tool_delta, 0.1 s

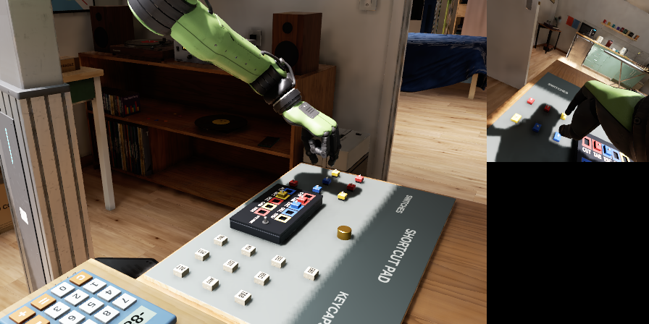R 176 354 896, 17 98 9, 81 -9 -58, 12, tips 15 27 125, 15 66 126, 6 44 74, -10 40 66. Base. Camera 445, 0 37 93, 100 0 0

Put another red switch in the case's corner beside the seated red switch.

R546524516498500499501t500499500i499500500m500500500r500500500 B500500500
